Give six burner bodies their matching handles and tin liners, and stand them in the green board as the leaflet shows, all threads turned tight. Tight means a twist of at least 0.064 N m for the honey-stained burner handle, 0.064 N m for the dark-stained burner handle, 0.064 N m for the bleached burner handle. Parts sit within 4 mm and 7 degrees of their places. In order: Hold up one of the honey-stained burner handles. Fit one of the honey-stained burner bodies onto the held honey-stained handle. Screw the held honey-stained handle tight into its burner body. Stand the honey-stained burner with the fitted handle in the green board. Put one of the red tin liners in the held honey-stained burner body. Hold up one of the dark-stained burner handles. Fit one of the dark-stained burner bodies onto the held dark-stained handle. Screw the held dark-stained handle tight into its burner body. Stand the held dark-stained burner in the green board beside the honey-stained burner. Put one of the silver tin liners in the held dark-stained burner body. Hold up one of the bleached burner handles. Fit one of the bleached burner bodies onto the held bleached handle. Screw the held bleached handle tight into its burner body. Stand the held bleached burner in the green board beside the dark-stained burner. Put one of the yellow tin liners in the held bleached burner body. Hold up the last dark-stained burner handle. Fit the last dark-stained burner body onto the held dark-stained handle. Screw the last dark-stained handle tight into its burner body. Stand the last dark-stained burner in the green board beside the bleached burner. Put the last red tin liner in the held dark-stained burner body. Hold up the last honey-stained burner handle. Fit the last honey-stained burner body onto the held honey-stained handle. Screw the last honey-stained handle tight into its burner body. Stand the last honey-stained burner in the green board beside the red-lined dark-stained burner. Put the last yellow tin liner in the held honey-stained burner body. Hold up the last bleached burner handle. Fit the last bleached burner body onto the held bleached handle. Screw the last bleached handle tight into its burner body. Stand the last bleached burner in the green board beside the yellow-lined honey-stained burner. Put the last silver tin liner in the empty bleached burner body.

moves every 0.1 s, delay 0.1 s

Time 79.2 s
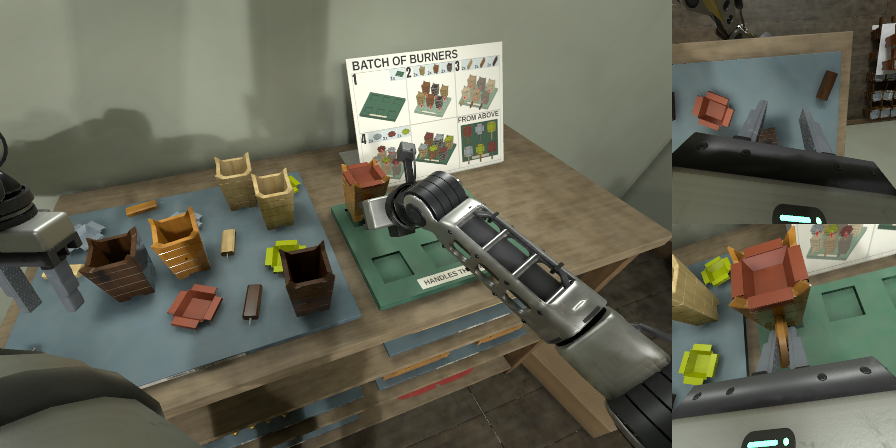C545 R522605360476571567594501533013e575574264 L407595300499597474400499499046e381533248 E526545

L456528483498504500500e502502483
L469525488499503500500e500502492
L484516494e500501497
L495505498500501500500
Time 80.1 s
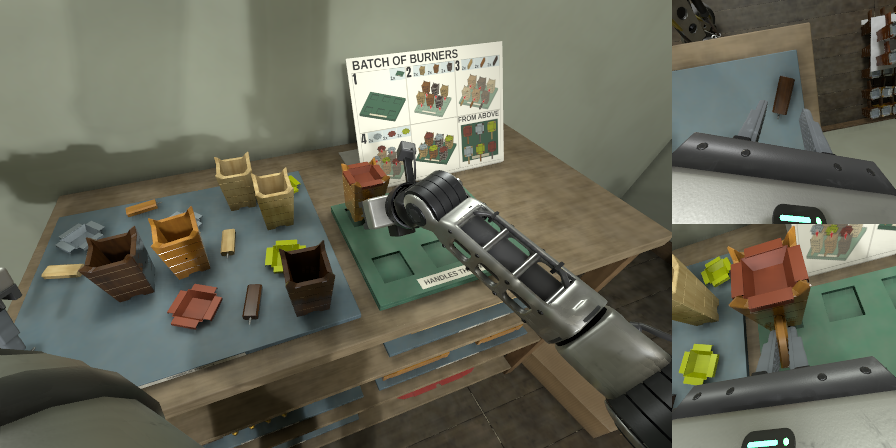C545 R522605360476571567594501533013e575574264 L387608292498596471400500506046e382532240 E526545

R501509500 L502511501
R501510500 L502520501500501501500
R500508500 L501522501
R500506500e498502499 L501519501e499506506
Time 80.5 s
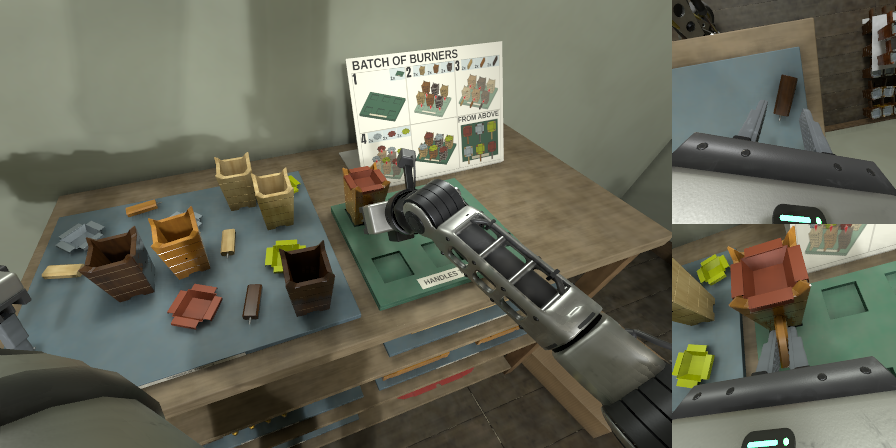C545 R523609360476570567595501532013e574576263 L387613292498596471400500507046e381533242 E526545

R500504500e501497501 L501513500
R500502500e502497501 L500508500
Re501499501 L499504500
hold
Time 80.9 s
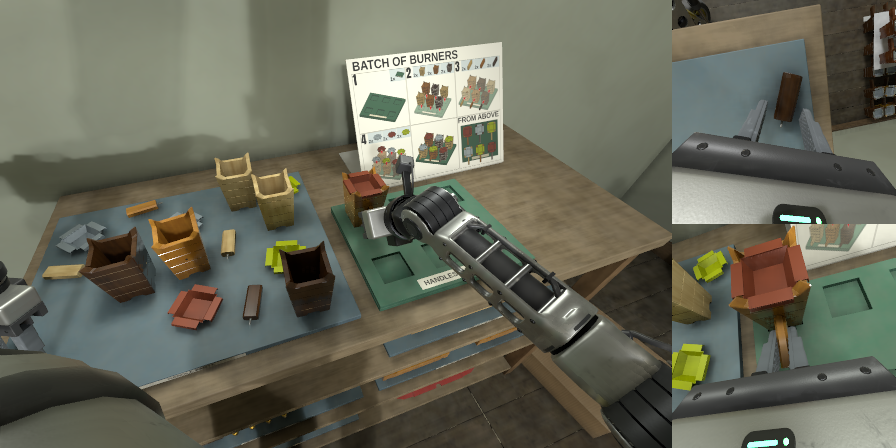C545 R522611360476570568595501532013e575576263 L388620293497596471400499507046e381535244 E526545

L500500500
L501500500500500500460
L501500500500500500460
L500500500500500500462
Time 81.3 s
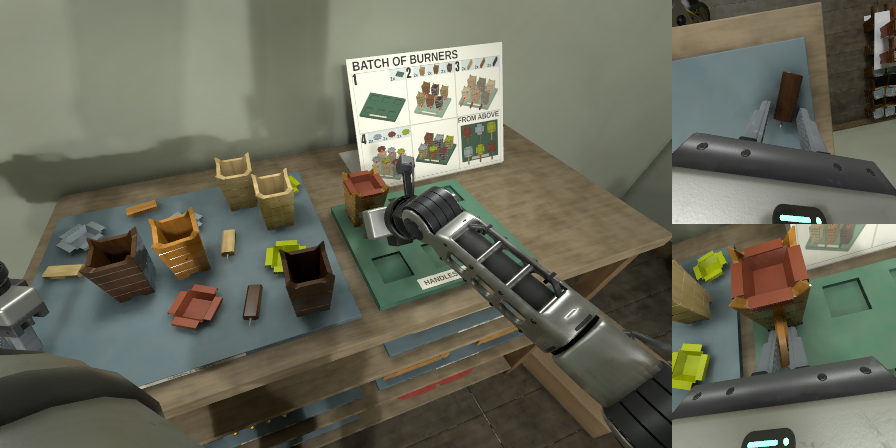C545 R522611360476570568595501532013e575576263 L388620293497596471400499507024e381535244 E526545

hold
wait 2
R500501500499500500523
hold
R500500500
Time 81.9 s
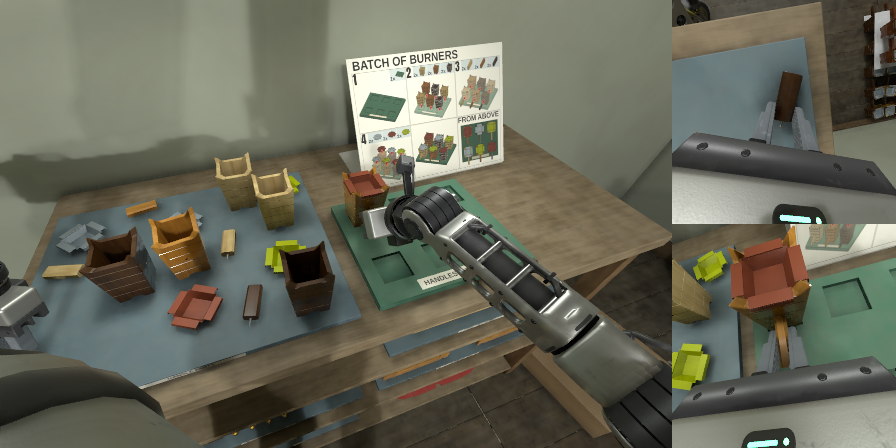C545 R522611360476570567595501532021e575576263 L388620293497596471400499507024e381535244 E526545

hold
R502489494503498499500 L500490500
R507472484507496498500 L500472500500499500500
R513460474516489494500 L501455499500498500500e502493484
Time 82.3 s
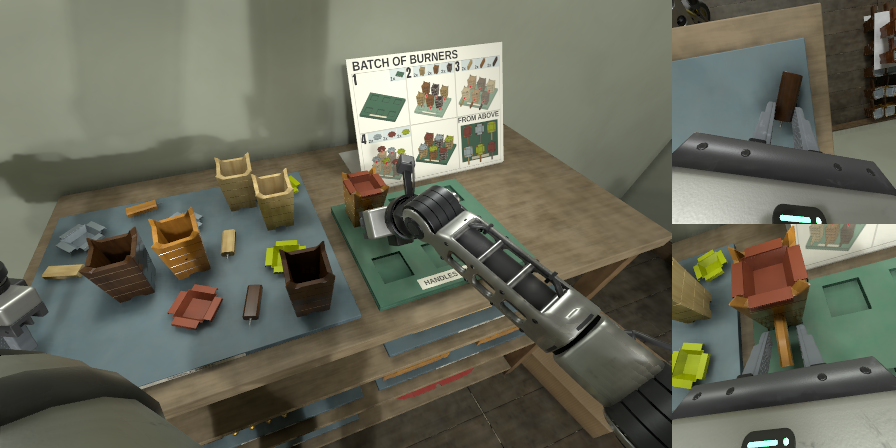C545 R523610359476570568594500533036e576576262 L388618293497596471400499507024e381535244 E526545

R518455467529481487500e527503484 L501444499500496500500e503492484
R519457462538475481500e556502455 L502439501500495500500e502482491
R518459461541474477500 L506437504499495500500e502467499
R518463461539476473500 L519444512499495500500e502461513
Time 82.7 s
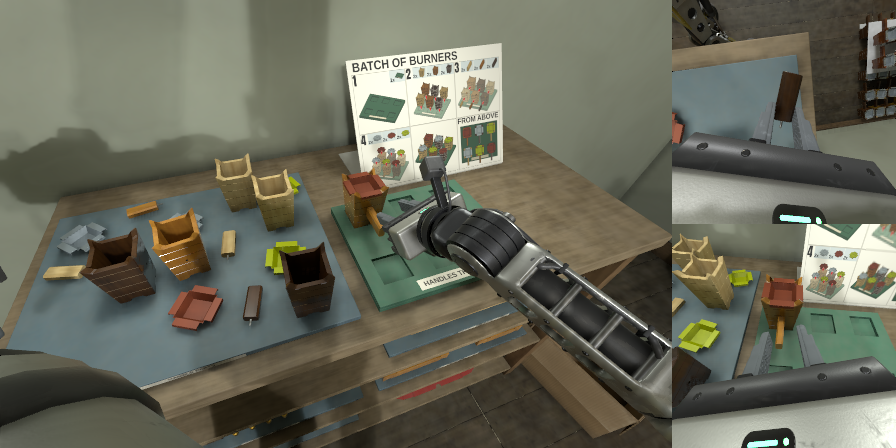C545 R529592347468546583582469549036e595578249 L388597293499596472400499502024e383530238 E526545

R517463462538479469500 L534456522499495500500e500467526
R519465461537483466500 L546475530499495499500e498479537
R520463459537487464500 L552492533500494499500
R518466464532491466500 L555504535500494499500
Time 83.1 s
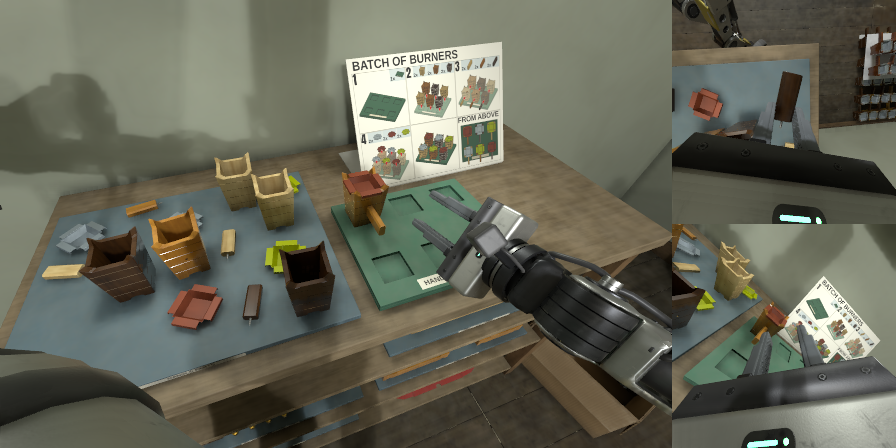C545 R538576330455515588540416535036e613571230 L401577301501596471400499495024e383516248 E526545

R513471474525495473500 L555508535500494500500
R507480486516498483500 L555510535500494500500
R502491494507499493500 L555510535500494499500
L554509535501493499500
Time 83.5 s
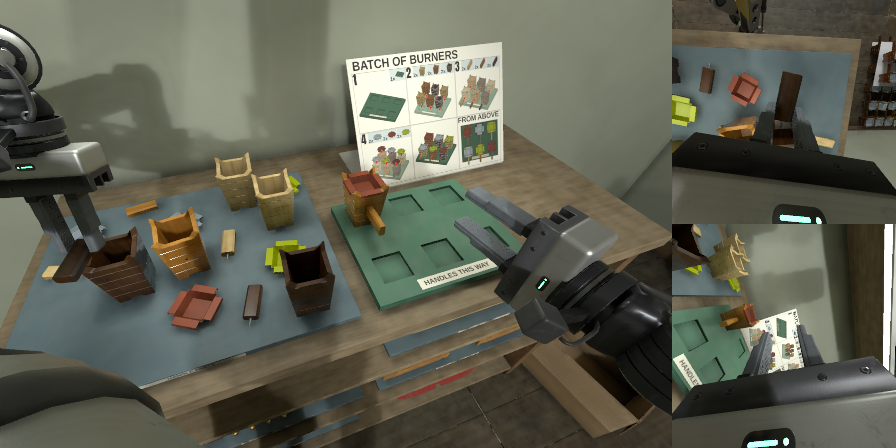C545 R543564318450502587501400502036e620565218 L424580316503596471401499486024e383522272 E526545

L555508535501493500500
L556506533500493500500
L558502529500494500500e533524550
L559496523501494500500e538518545
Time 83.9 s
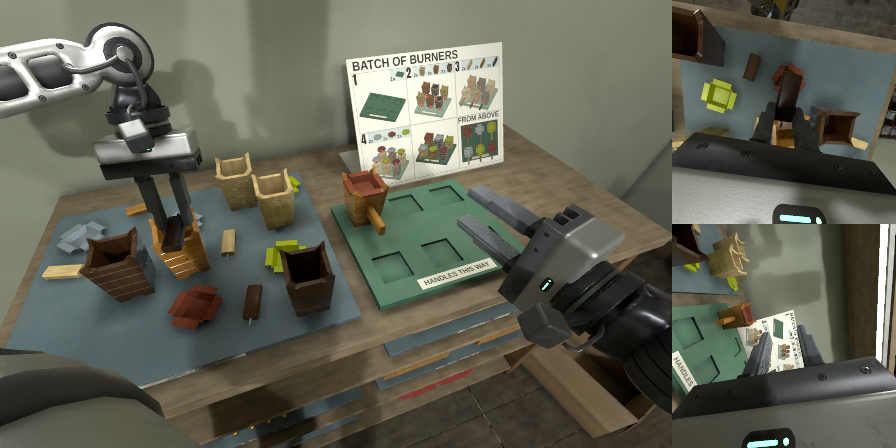C545 R543563318450501586499400501036e620565218 L448583330506595471403499476024e393535296 E526545

L561489518501494500500
L561484510500494500500
L561477504500494499500
L560474500501494499500e542495527
